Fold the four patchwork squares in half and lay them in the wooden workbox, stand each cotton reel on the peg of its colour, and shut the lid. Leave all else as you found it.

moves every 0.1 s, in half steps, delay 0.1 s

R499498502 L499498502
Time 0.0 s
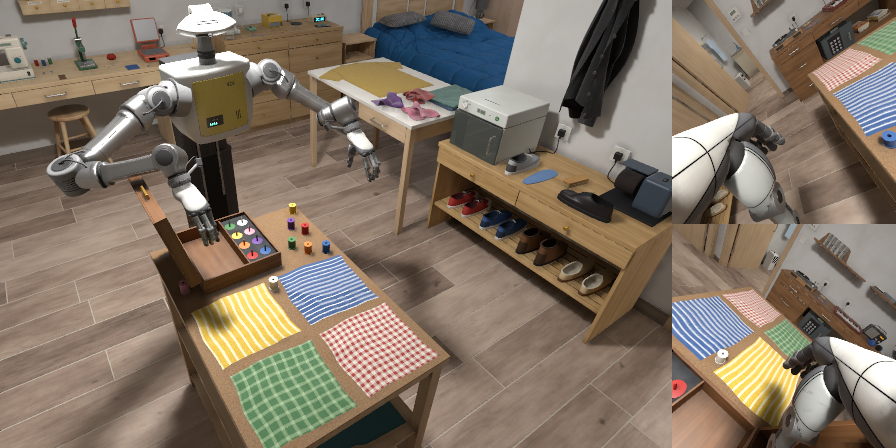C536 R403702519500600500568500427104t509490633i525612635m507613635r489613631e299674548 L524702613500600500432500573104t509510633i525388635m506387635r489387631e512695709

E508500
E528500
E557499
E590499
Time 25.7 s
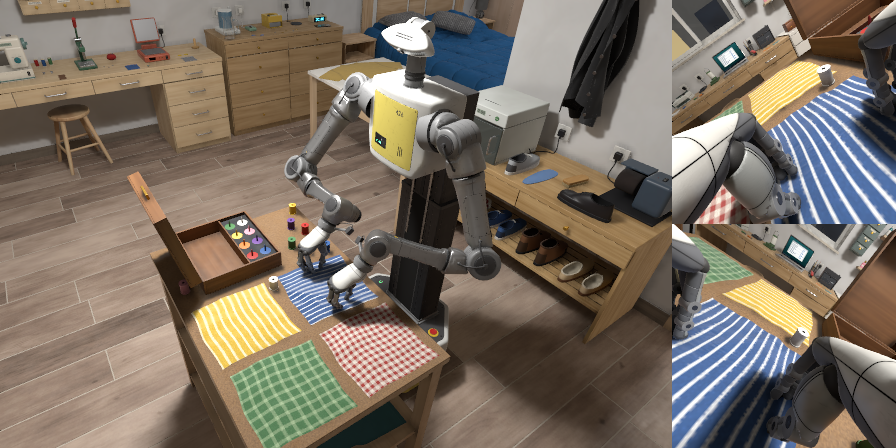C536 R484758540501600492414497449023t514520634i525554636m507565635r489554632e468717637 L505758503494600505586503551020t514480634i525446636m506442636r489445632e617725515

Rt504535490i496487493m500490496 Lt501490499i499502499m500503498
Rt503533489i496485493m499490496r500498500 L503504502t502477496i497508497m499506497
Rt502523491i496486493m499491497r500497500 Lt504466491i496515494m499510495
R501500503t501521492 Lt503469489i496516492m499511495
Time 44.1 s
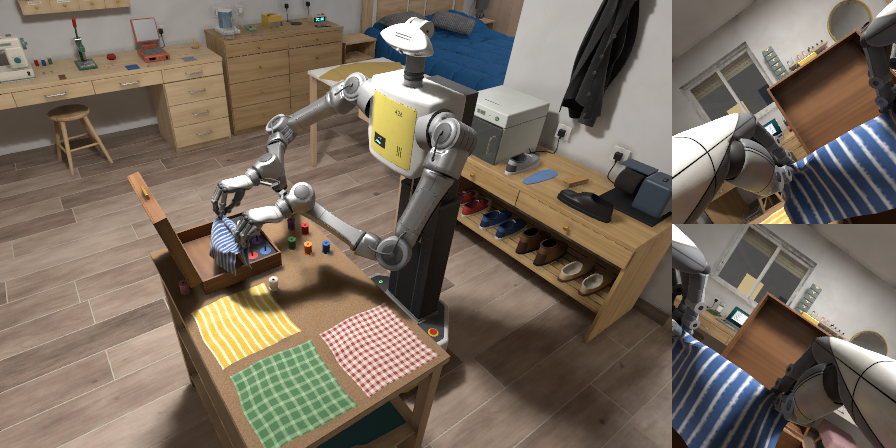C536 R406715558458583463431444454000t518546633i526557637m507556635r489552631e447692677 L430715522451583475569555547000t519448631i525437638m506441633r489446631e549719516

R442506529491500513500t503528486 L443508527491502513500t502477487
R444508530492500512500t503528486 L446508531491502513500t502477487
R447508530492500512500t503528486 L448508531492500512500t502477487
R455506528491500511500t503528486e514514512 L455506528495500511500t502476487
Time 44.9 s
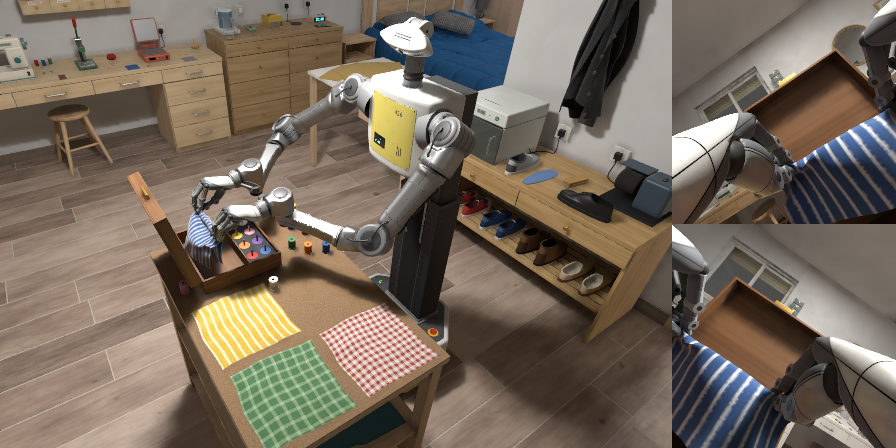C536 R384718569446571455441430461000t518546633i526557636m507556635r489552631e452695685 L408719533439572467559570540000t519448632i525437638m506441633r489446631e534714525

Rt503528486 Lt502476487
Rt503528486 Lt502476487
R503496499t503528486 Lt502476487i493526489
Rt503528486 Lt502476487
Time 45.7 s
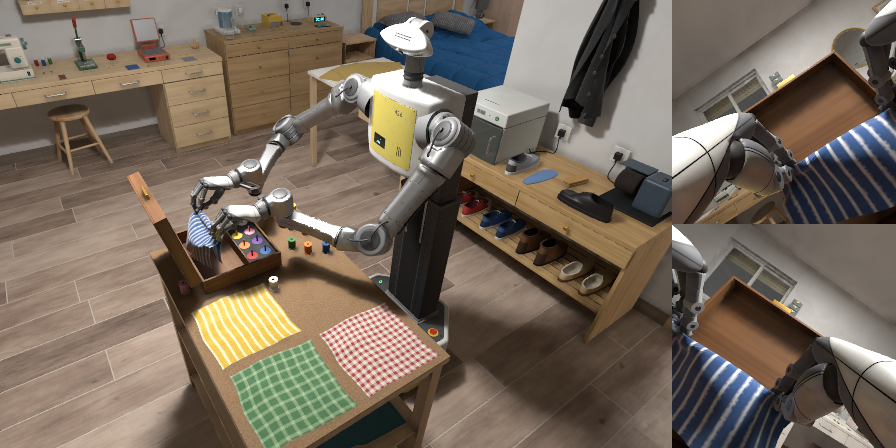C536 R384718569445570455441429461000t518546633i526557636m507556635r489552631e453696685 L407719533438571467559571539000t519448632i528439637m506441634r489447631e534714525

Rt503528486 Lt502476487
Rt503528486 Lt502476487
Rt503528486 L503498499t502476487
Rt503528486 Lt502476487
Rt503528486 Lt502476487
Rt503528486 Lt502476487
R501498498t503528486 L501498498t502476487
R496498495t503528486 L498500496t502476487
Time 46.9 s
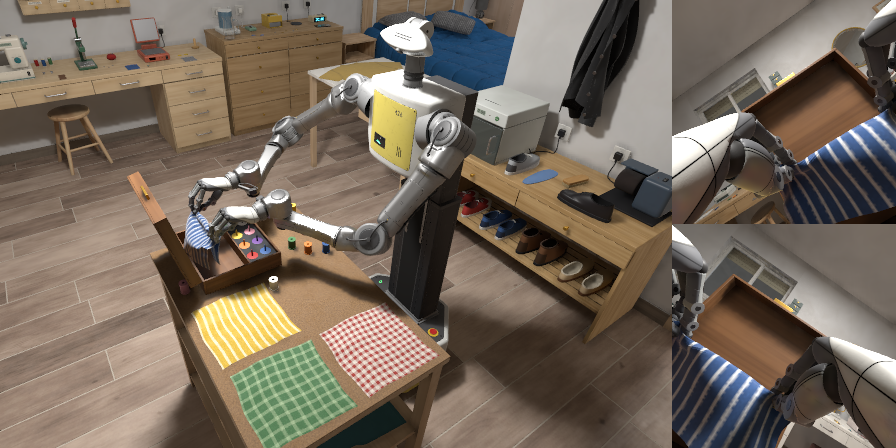C536 R382719568445570455441429461000t518546633i526557636m507556635r489552631e453697683 L405719532438571467559571539000t519448632i528439637m506441634r489447631e533713525

R479510484t503528486 L479510484503500499500t502476487e479482498
R479512484502500501500t503528486 L479512484t502476487e479482498
R479516484503500499500t503528486 L481516485t502476487e480484501
R480518487t503528486 L483518486t502476487
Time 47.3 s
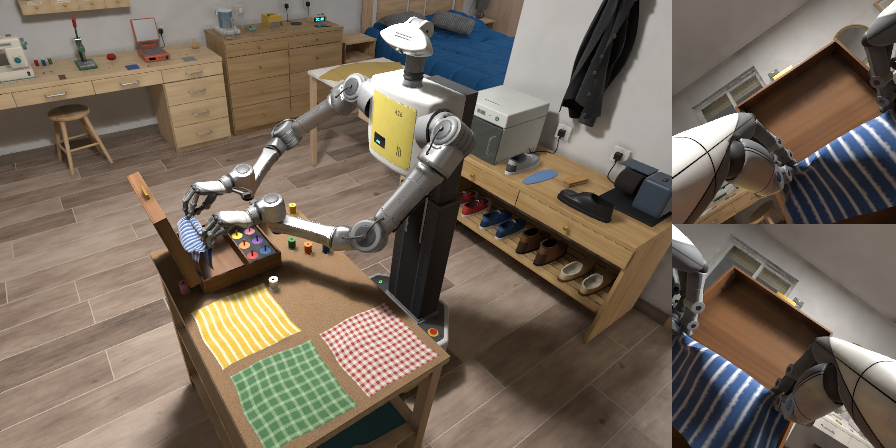C536 R377722565445570455441429461000t518546633i526557636m507556635r489552631e452698678 L400722529438571467559570540000t519448632i528439637m506441634r489447631e529710524

R483518489501500498500t503528486 L484518487501500498500t502476487
R486520488502500497500t503528486e495502475 L486520488502500497500t502476487
R488522489502500497500t503528486e492498476 L488524489502500497500t502476487
R489524491503500495500t503528486e492500476 L489524491503500495500t502476487
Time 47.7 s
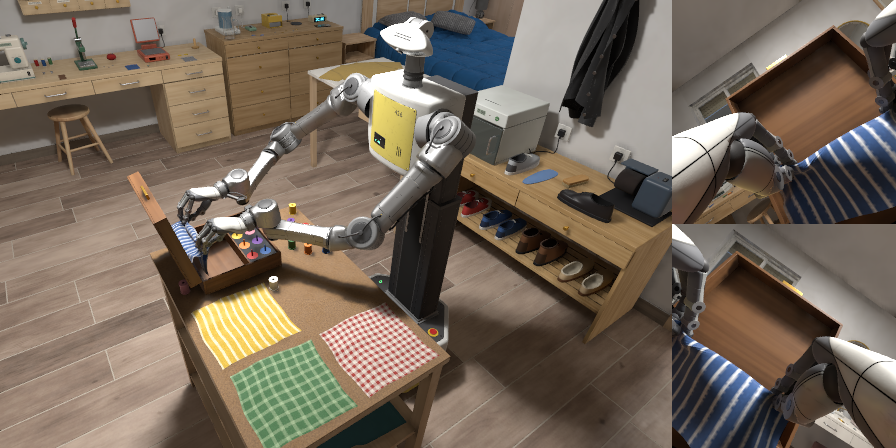C536 R373726562446572456440431460000t518546633i526557636m507556635r489552631e451699673 L396727526439572468560569541000t519448632i528439637m506441634r489447631e527708525

R493526493506500492500t503528486 L493526493506500492500t502476487
R498526496506500492500t503528486 L498526496507500490500t502476487
R504526501506500492500t503528486 L507526500506500492500t502476487
R513526506507500490500t503528486 L514524507507500493500t502476487
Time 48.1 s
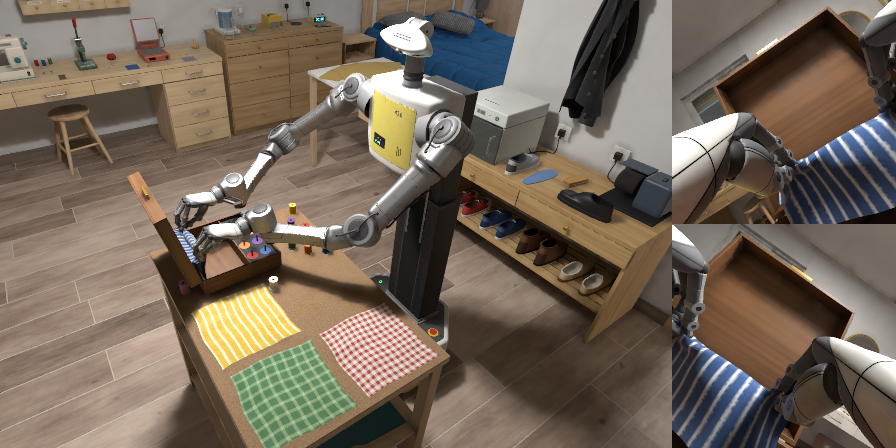C536 R370732561450576458437435458000t518546633i526557637m507556635r489552631e450699670 L394733525443577470564564543000t519448632i528439637m506441634r489447631e524707527

R518520512508500491500t503528486 L519522510506500492500t502476487
R523518513508500491500t503528486 L521518512507500490500t502476487
R523516513507500490500t503528486 L523518513507500490500t502476487
R522516514507502490500t503528486 L524516514507500490500t502476487
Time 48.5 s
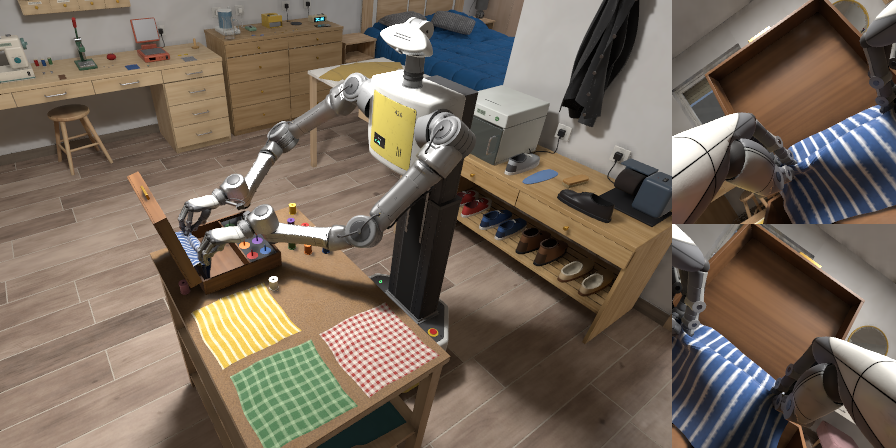C536 R373738563455581462433441455000t518546633i526557637m507556635r489552631e449697672 L397738526447581473567559545000t519448632i528439637m506441634r489447631e526709529

R523514513507500490500t503528486 L524516514507500490500t502476487
R524512514507500490500t503528486 L524514514507500490500t502476487
R524510514506500492500t503528486 L523512515506500492500t502476487
R523508513504500493500t503528486e490482508 L520506513506500492500t502476487
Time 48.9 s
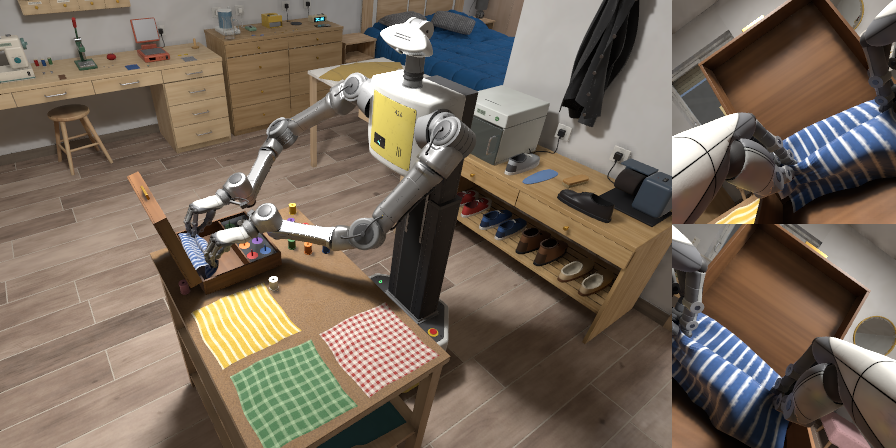C536 R377741565461585465429448452000t518546633i526557637m507556635r489552631e448694675 L402742529453585477571552548000t519448632i528439637m506441634r489447631e529712530

R517506511506500494500t503528486e489482505 L518504509504500493500t502476487
R512502508505500496500t503528486 L514502507503500495500t502476487
R511502505502500497500t503528486 L511502505t502476487
Rt503528486 Lt502476487
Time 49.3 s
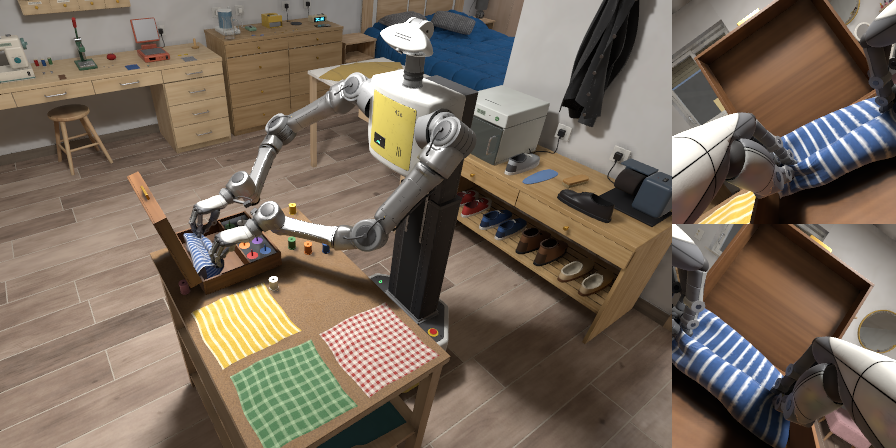C536 R382744568465588469426454451000t518546633i526557637m507557635r489552631e447691678 L406744532458589481574546549000t519448632i528439637m506441634r489447631e531713530

Rt503528486 Lt502476487
Rt503528486 Lt502476487
Rt503528486 Lt502476487
R504496501501500498500t503528486 L504498501t502476487e494494494
R506498502t503528486 L508498503501500498500t502476487
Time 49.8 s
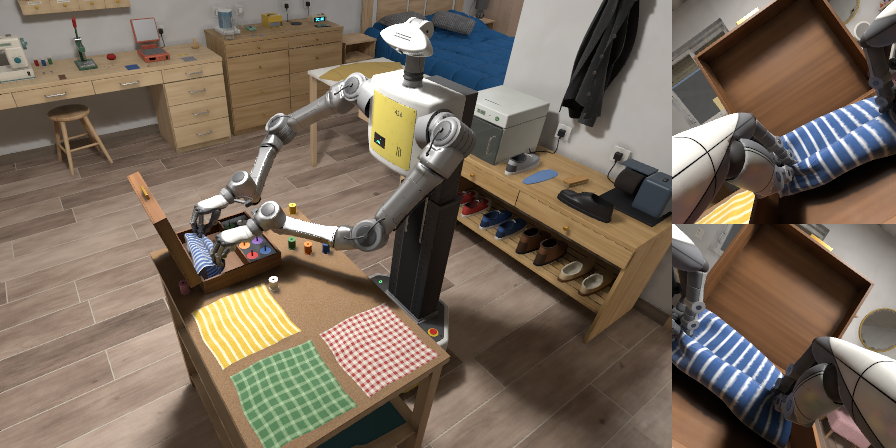C536 R382744569466589469426454451000t518546633i526557637m507557635r489552631e447691678 L406744533459589481574545550000t519448632i528439637m506441634r489447631e531714531

R509498504502500497500t503528486 L511498502502500497500t502476487
R516500506504500493500t503528486 L513500506504500493500t502476487
R517500507506500492500t503528486 L516500508506500492500t502476487
R518502509506500492500t503528486 L519502510506500492500t502476487
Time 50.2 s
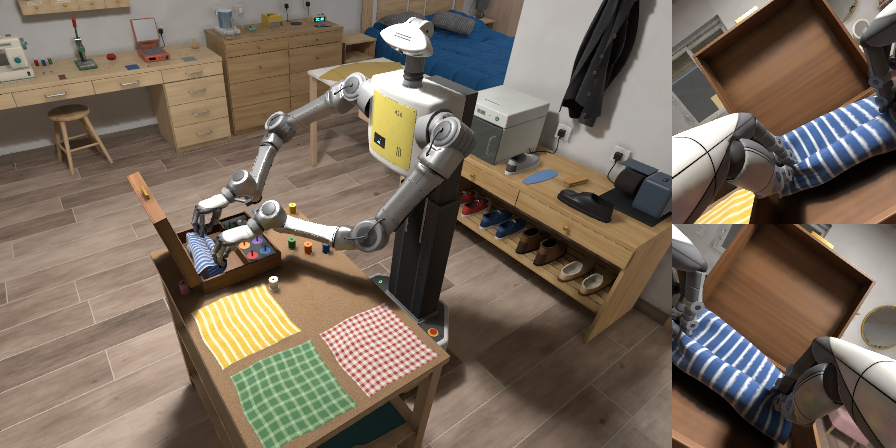C536 R384744570469590471425457450000t518546633i526557637m507557635r489552631e446689679 L408745534461590482575543550000t519448632i528439637m506441634r489447631e532714530

R518502509508500491500t503528486 L518502509507500490500t502476487
R518504509509502489500t503528486 L518504509507500490500t502476487
R514502507508500488500t503528486 L516504508507500490500t502476487
R513504509507500490500t503528486 L514506507507500490500t502476487
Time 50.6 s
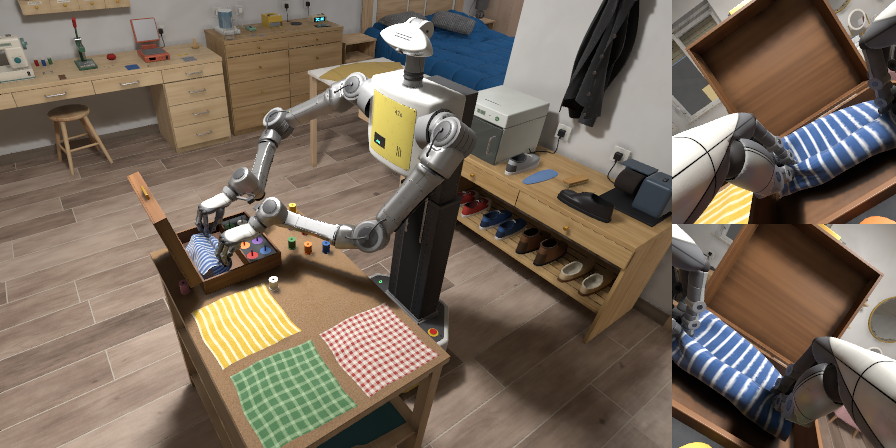C536 R387745571474593474422464448000t518546633i527557637m507557635r489552631e444686680 L411745536466593486578536552000t519448632i528439637m506441634r489447631e533714530

R513504506507500490500t503528486 L512504508507500490500t502476487
R511506505506500492500t503528486 L511504505506500492500t502476487
R508502503504500493500t503528486 L508504503504500493500t502476487
R506502502503500495500t503528486 L504502501503500495500t502476487
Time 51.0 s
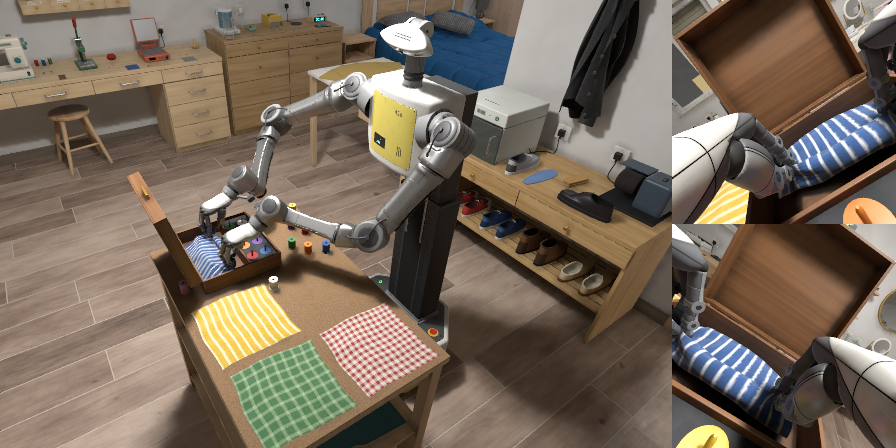C536 R390747573481596479420473447000t518546632i527557637m507557635r489552631e442682680 L414747538474596491580527553000t519448632i528439637m506441634r489447631e533715531

R504500501504500498500t503528486 L504500501502500497500t502476487
Rt503528486 Lt502476487
Rt503528486 Lt502476487
Rt503528486 Lt502476487
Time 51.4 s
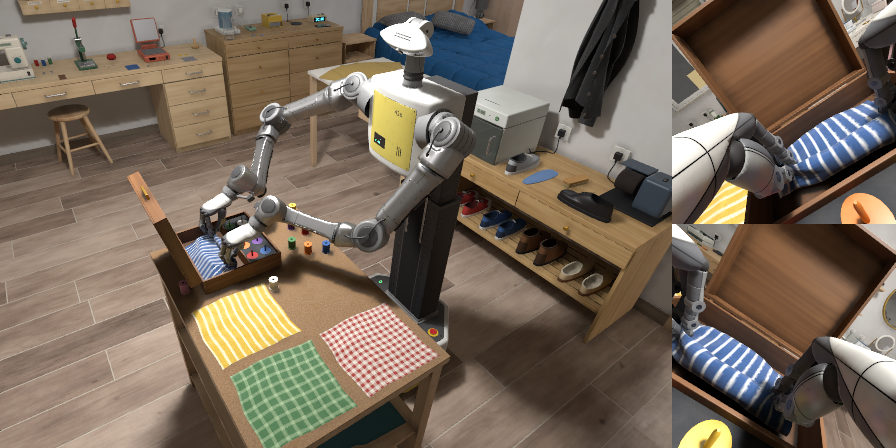C536 R390748574484597481419476446000t518547632i527557637m507557635r489552631e442681680 L414748538476597492581524554000t519448632i529439637m506441634r489447631e532715532

Rt503528486 Lt502476487
Rt503528486 L503498499501500498500t502476487
R504496501501500498500t503528486 L504496501t502476487
R508494503503500495500t503528486 L508494503502500497500t502476487
R509492504504500493500t503528486 L509492504504500493500t502476487
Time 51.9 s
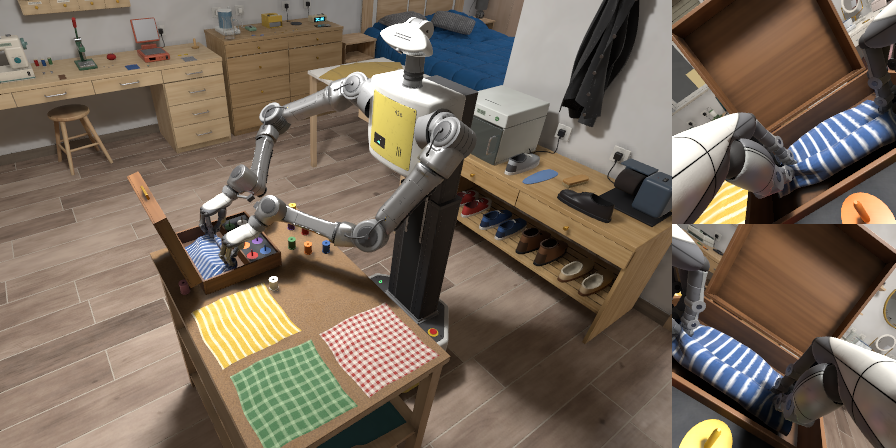C536 R390748574484597482419477446000t518547632i527557637m507557635r489552631e441681680 L414748538477597493581523554000t519448632i529439637m506441634r489447631e532714532

R511490505506500492500t503528486 L508492506506500492500t502476487
R511492505506500492500t503528486 L508492506506500492500t502476487
R509492504504500493500t503528486e489478495 L509492504504500493500t502476487
R507494504503500495500t503528486e490482493 L508494503503500495500t502476487
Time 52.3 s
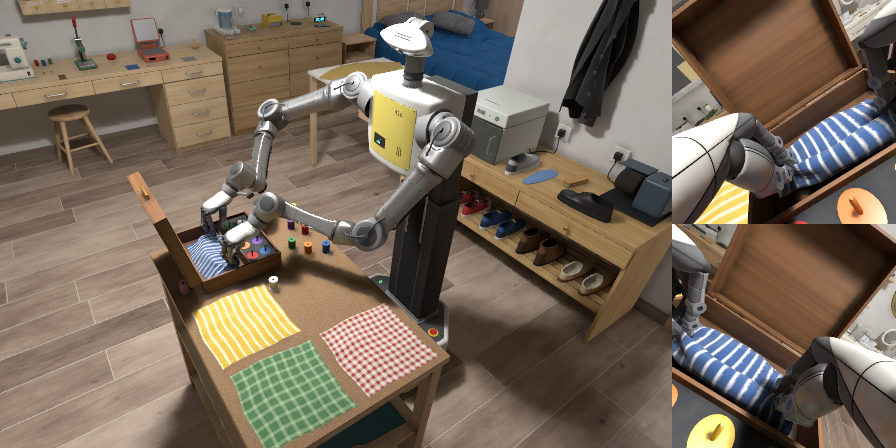C536 R392747575490598485418484445000t518547632i527557637m507557635r489552631e440677680 L416747539483598497582516554000t519448632i529439637m506441634r489447631e531714532

R506494502502500497500t503528486 L506494502502500497500t502476487
Rt503528486 L504496501t502476487
Rt503528486 Lt502476487
Rt503528486 Lt502476487
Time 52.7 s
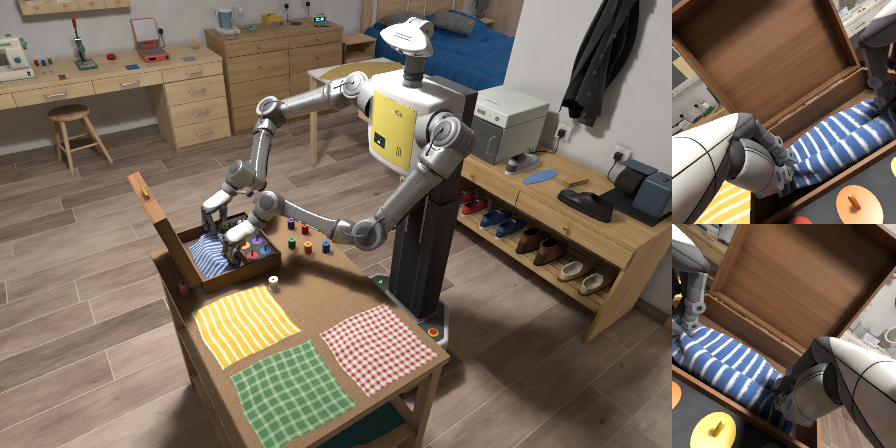C536 R393746575492599486418486445000t518547632i527557637m507557635r489552631e439674680 L417746540485599498583514555000t519448632i529439637m506441634r489447631e531714532

Rt503528486 Lt502476487
Rt502524488i494479491m499493496r500501500 Lt502480490i493522491m500505498r499498501
Rt500509496i497492496m499501498r500509501 Lt499496497i495510495m500498500r499492501
Rt498491501i499508500m500510500r500514501 Lt497515502i496495499m501491501r500489500
Rt497484502i499513500m500513501r500516500 Lt496521503i495488500m501489502r500484500
Rt497481503i499517500m500512501 Lt496523503i498489499m501490501r500489500
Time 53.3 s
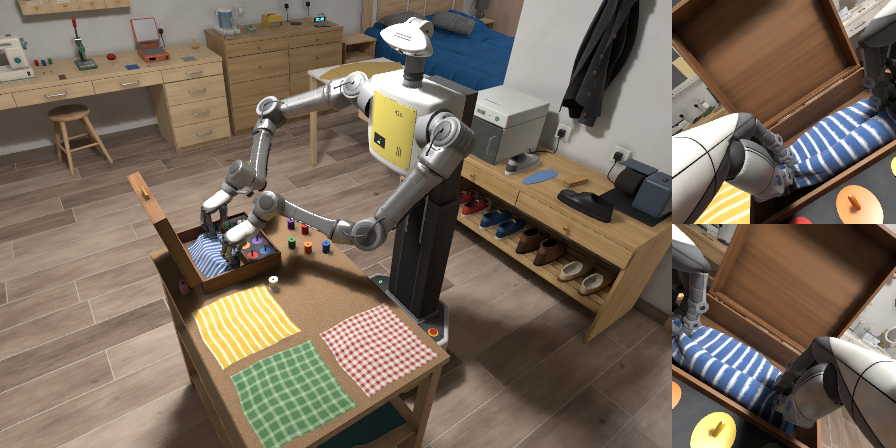C536 R393746575492599486418486445000t518547632i526560637m506560634r489560632e438674679 L417746540485599498583514555000t519450631i528439636m506438634r488440632e531714532

Rt498488501i499509498m500505500r500507499 Lt498512501i498493499m500496500
Rt499497500i500501499m500501500r500503500 Lt499503500m500499500
Li499500500
Ri500498500
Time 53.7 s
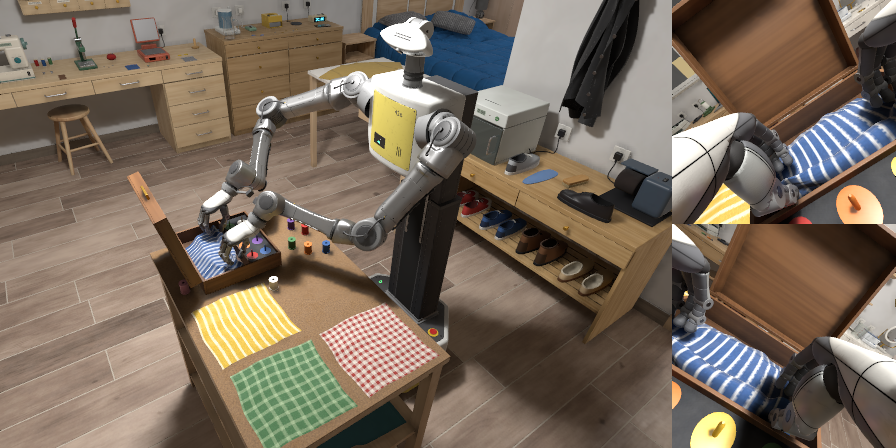C536 R393746575492599486418486445026t515529634i525572635m506571635r489571631e438674679 L417746540485599498583514555026t515471634i524429635m507429635r488429632e531714532

Rt500501500 Lt500499500
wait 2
R502488501501500498500t499496500i500504500m500504500r500504500 L503488499503500499500t499504500i500496500m500496500r500496500
R502478501t499493500i500507500m500507500r500507500 L503476499t499507500i500493500m500493500r500492500e488488492
R501464498502502497500t498490500i500510500m500510500r500510500 L501464498502500497500t498510500i500490500m500490500r500489500e483478479
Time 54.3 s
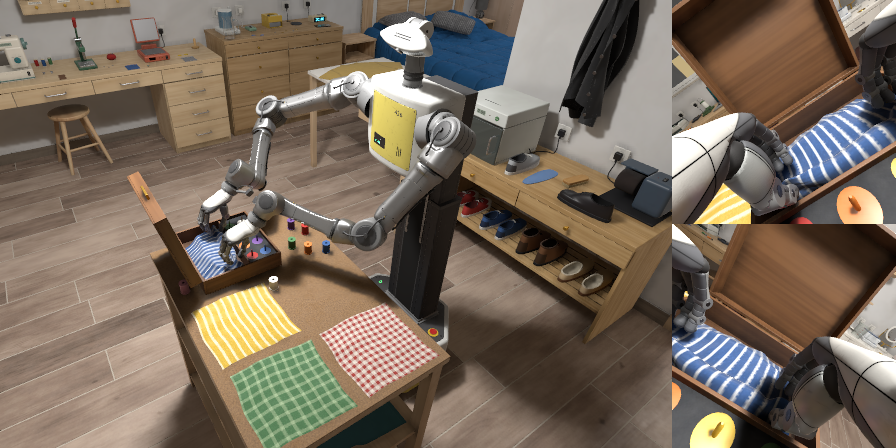C536 R393745576493599487418487445028t515529634i525573635m506573635r489574632e438674680 L417745540485599499583513555028t515471634i524427635m507427635r488427632e531713532

R499454497503502495500t498489500i500511500m500511500r500511500 L501454496502500497500t498511500i500489500m500489500r500489500e477470470
R497440493t498489500i500511500m500511500r500511500 L499442494502500497500t498511500i500489500m500489500r500489500e473466465
R498436492502500497500 L499434490502500497500e472458460
R502440489504500498500 L501438488502500497500e474462463
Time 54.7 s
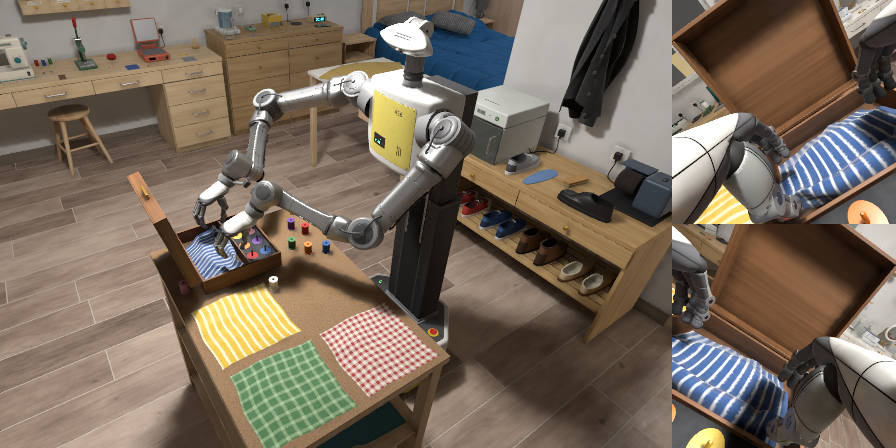C536 R392735575495599488417489446055t513515634i525586635m507587635r489587632e436667679 L416735539487599500583511555055t513485634i525413635m507413635r488413632e527709526

R502446487 L502448487e480464465
R503460488 L502462489e485470471
R501470491 L502472489e489474476
R503486495 L503484495e492484487
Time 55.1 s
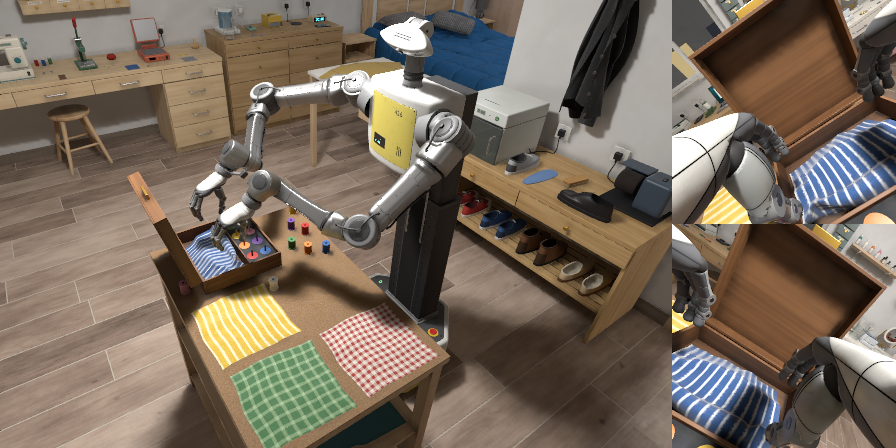C536 R392726573496599490417491445059t512513634i525588635m507589635r489589632e433660678 L416726537488599501583509555059t512487634i525411635m507411635r488411632e524702519

hold
R503496499
hold
L503498499
R501500498t499496500i500504500m500504500r500504500 L500500500t499504500i500496500m500496500r500496500
R498502496501500498500t499493500i500508500m500507500r500507500 L497502498501500498500t499507500i500493500m500493500r500493500
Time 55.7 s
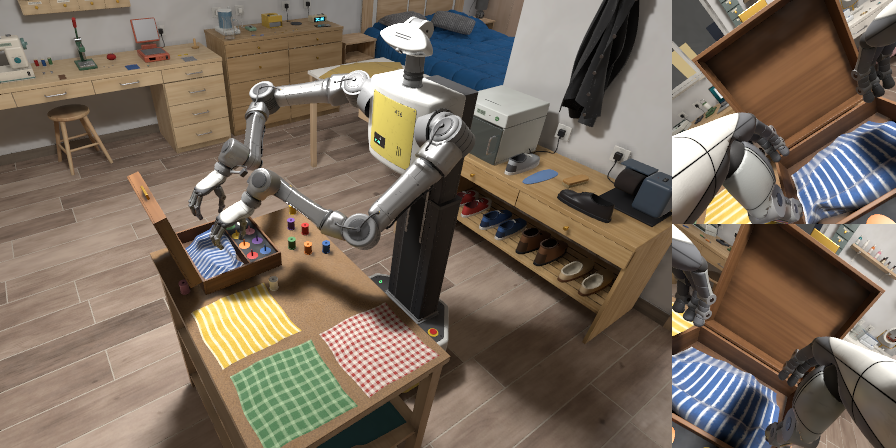C536 R392724572496599489417491445059t512513634i525588635m507589635r489589632e433659678 L416725536489599501583509555060t512487634i525411635m507411635r488410632e523700517

R495506497t498490500i500510500m500510500r500510500 L494506498t498510500i500490500m500490500r500490500
R493508496t498489499i500511500m500511500r500511500 L491508499t498511499i500489500m500489500r500489500
R493512493501498498500t498489499i500511500m500511500r500511500 L488510499501500498500t498511499i500489500m500489500r500489500
R491512492t498489500i500507501m500511500r500511499 L487512498t498511500i500489500m500489500r500489499
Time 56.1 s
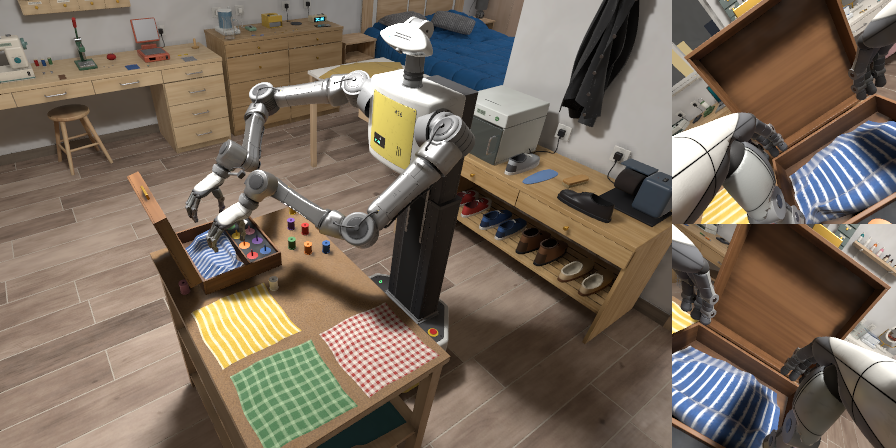C536 R390726571497599490417492445084t511501634i525601635m507601636r488602632e433659676 L414726536490599501583508555084t511499634i525399635m507399636r488398632e522699518

R490514493t498490499i500509499m500510499r500509499 L487514498503500499500t498510499i500494500m500490499r500491499
R489516495501500498500i500506499r500506500 L488516499i500496500m500494500
R492516494m500503500 L489516498501500498500i500497500
R493516493 L489516498
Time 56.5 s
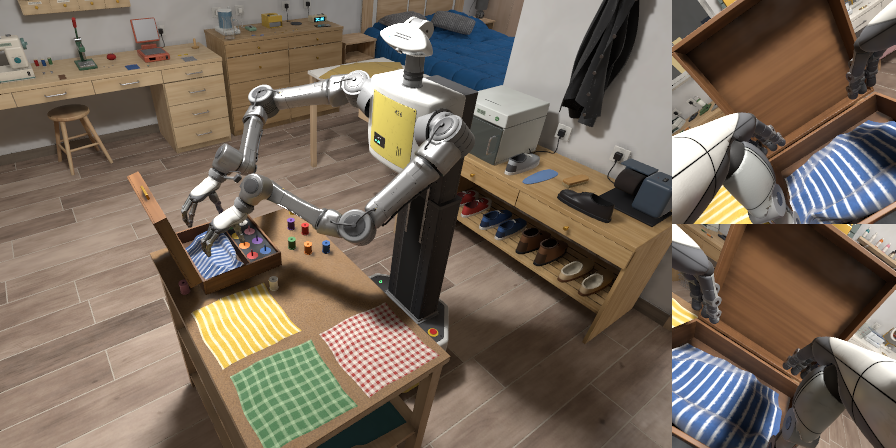C536 R388730570499600491417494445104t509490633i525612635m507612635r488613631e433661674 L411730536491600503583506555104t509510633i525389635m507388635r488388631e520698520

R494518494500500500500 L491518499
R495518497 L493518500
R497518498 L496520499
R499520497500500500500 L498520499501500498500
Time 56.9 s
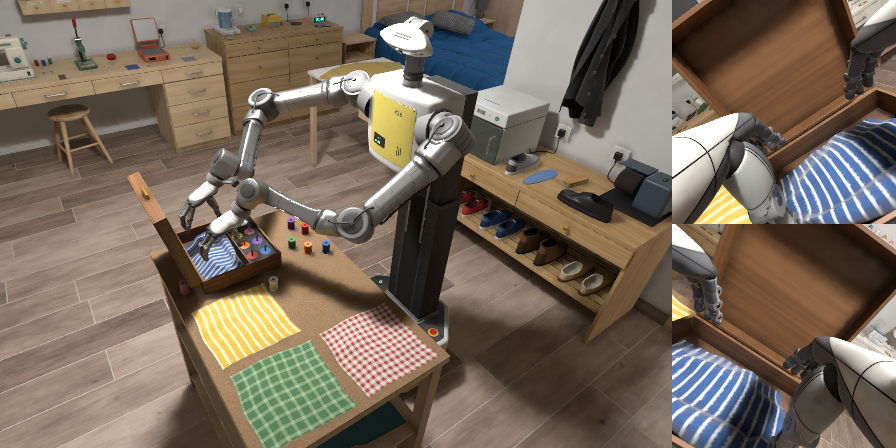C536 R386734569499600491417495444104t509490633i525613635m507613635r488613632e433663672 L408734536492600503583505555104t509510633i525389635m507387636r488387631e519698522

R501520498 L501520498
R501520498 L501520498
R503520499 L503522499
R503522499 L504520501
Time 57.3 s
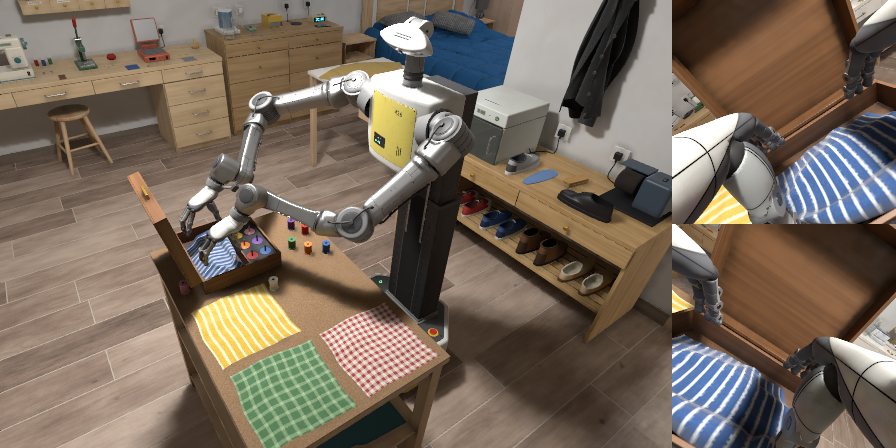C536 R386739569500600491417495444104t509490633i525613635m507613635r488613632e433666670 L408739535493600503583504555104t509510633i525389635m507388636r488387631e519698523

R503522499e501510488 L504522501
R504520501 L503522499
R503520499 L503522499
R503522499 L503520499
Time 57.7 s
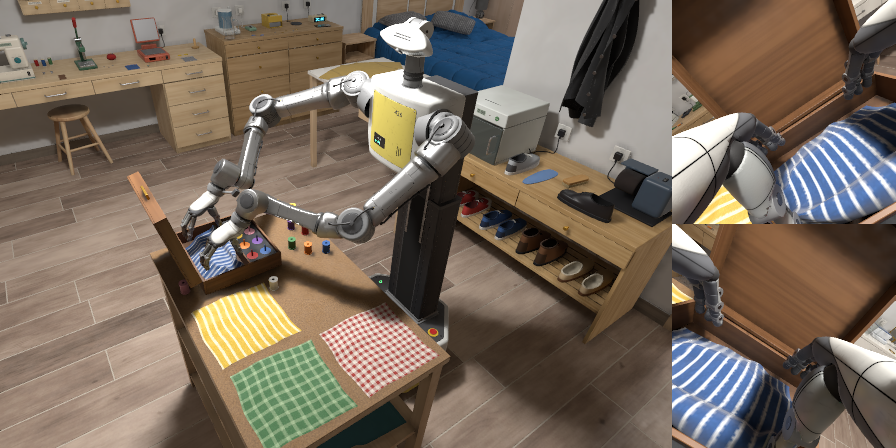C536 R386743569500600491417495444104t509490633i525613635m507613635r488613632e434669669 L408744536493600503583504555104t509510633i525389635m507388636r488387631e519700524

R503518499 L504518501
R504514501 L504514501
R503510499 L503510499
R503508499 L503506499
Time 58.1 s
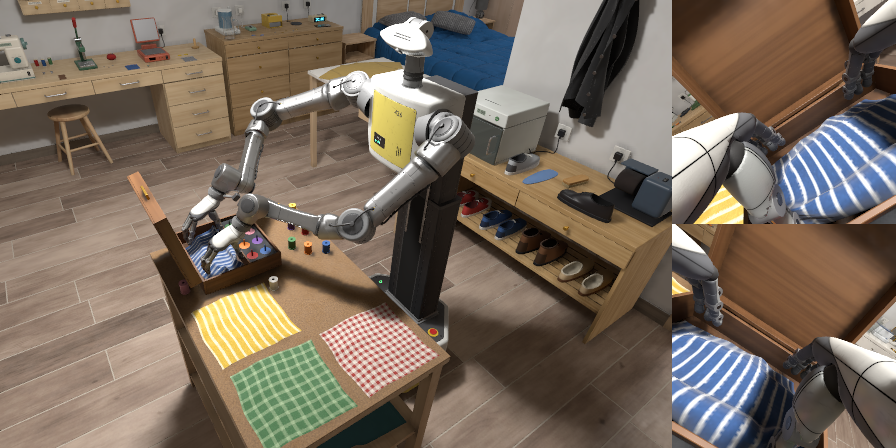C536 R386748569500600491417495444104t509490633i525613635m507613635r488613632e435672668 L408748536493600503583504555104t509510633i525389635m507388636r488387631e520701525

L503502499
L503500499
hold
hold
R500498500t501505501i500496501m500498500r500499500 L501498498501500503500t501495501i500501500m499502500r501503500
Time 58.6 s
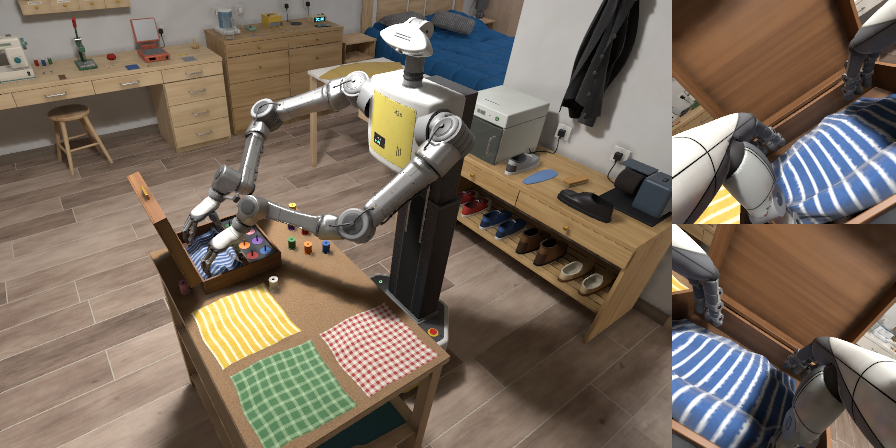C536 R386749569500600491417495444104t509490633i525613635m507613635r488613632e435673668 L408749536493600503583504555104t509510633i525389635m507388636r488387631e520701526

R498500499502502501500t501508501i500492501m500495500r500495500 L499498494t501492501i500504500m499505500r501506500
R498500496m500492500r500492500 L499500494499498502500i500506500m500508500r500509500
R498500496t501505500i500496500m500490500r500490500 L498500496t501495500i500506499m500510500r500506500
R498502496t501504500i500496500m500495500r500496500 L498500496t501496500m500504500r500506500
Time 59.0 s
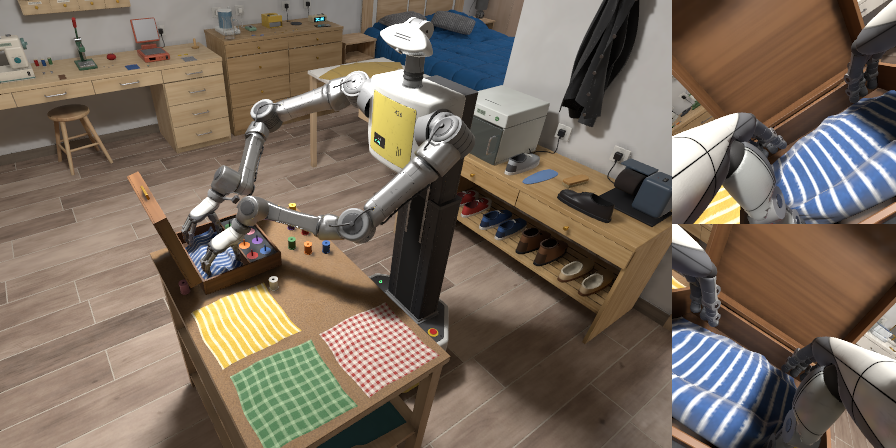C536 R385749569499600492417495445093t510497634i525605636m507608635r488608632e435673667 L407749535492600503583505556093t510503634i524395637m506392636r489393631e520701526

R498502496t501504500i500496500m500496500r500496500 L498500496t501496500i500500499m500504500
R498500496t500504500i500498500m500499500r500495500 L498500496t500499500m500500499
R498500496500500500500t500514501i500494501m500495500r500494500 L498502496t500493501i500503501m500503500r500505500
R498500496t501523500i499488501m500492500r500495500 L498502496t500499500i500501500m500501500r500500501
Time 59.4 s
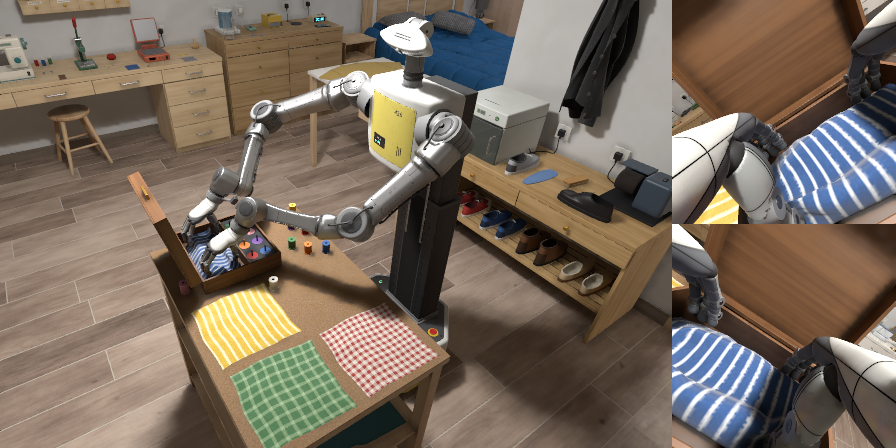C536 R384750568499600492417495445082t511502634i525601636m507601635r489600632e435673666 L406750534492600503583505556085t510499634i524398636m506399635r489399631e519701527

R498500496t500517500i500490501r500496500 L498500496t500496500i500502500r500501500
Rt499507499i500495499m500495500r500495500 Lt500491500i500504500m500503500r500502500
Rt499502499i500495499m500493500r500493500 L503498499t500502500i501500500m501500500r500499500
Rt499499499m500493500r500491500 Lm500499500
